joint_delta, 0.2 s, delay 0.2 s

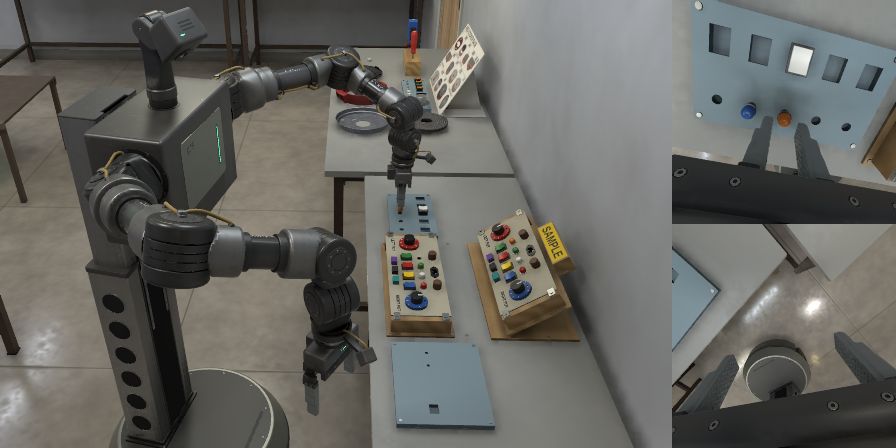R joints 114 46 -125 96 -71 14 -24, 535 -404 179, 0 0 -100, -32 -95 0, 110. L joints 96 53 -119 83 -66 6 -47, 526 482 62, 0 0 -100, 22 -98 0, 26. Torso joints 744. Camera 738 -1207 1069, -20 82 -54, 97 24 0

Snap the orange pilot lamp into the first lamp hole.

R500500500501500500500500 L474493500486522493496500
